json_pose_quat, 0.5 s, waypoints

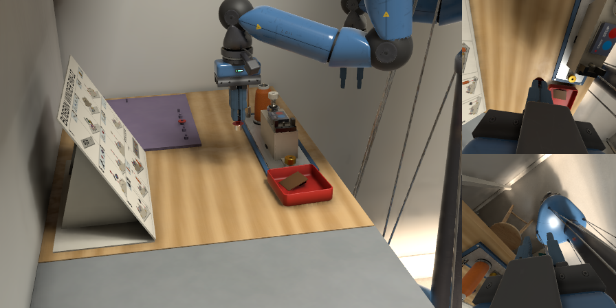R 258 -186 911, 0 0 -100, -94 -34 0, 33. L 347 284 963, 0 1 -100, -76 -65 -1, 6. Base. Camera -351 1471 1480, 47 -78 -41, -86 -51 -3
{"right": {"position": [0.258, -0.186, 0.911], "rotation": [0.001, 0.819, -0.574, 0.001], "gripper": 0.033}, "left": {"position": [0.347, 0.284, 0.963], "rotation": [0.003, -0.908, 0.419, 0.000], "gripper": 0.006}, "base": [0.000, 0.000, 0.000]}

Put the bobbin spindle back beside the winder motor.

{"right": {"position": [0.258, -0.186, 0.912]}, "left": {"position": [0.300, 0.187, 0.973], "rotation": [0.000, -0.908, 0.420, 0.000], "gripper": 0.000}}
